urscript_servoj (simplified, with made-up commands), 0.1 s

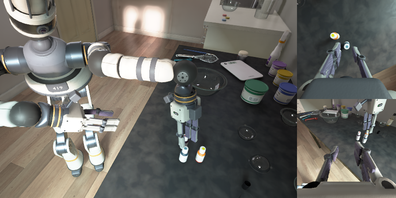R joints 120 6 96 74 133 43 -50, 445 218 163, -13 90 -42, 99 16 4, 46. L joints 137 -6 -84 63 78 -84 -33, 547 453 117, 21 10 -97, 41 -91 0, 34. Torso joints 338. Camera 881 216 598, -74 22 -64, 27 96 3
right: servoj([2.1000, 0.1122, 1.6729, 1.2918, 2.3173, 0.7534, -0.8644])
right: rq_move(157)
left: servoj([2.3923, -0.0970, -1.4710, 1.0973, 1.3677, -1.4658, -0.5752])
left: rq_move(182)
set_torso([0.338])

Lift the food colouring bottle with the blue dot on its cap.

right: servoj([2.1204, 0.1260, 1.6227, 1.3553, 2.2754, 0.6238, -0.7706])
left: servoj([2.3744, -0.1107, -1.4777, 1.1269, 1.3890, -1.4546, -0.5806])
